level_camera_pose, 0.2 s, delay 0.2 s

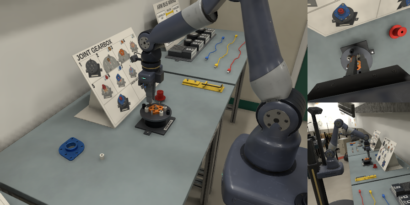R -11 487 859, -1 100 0, 42 0 91, 13. Base. Camera 584, 0 51 86, 100 0 0
R497622465499600500542500591013 B500500500

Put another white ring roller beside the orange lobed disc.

R497624465499600500542500591008
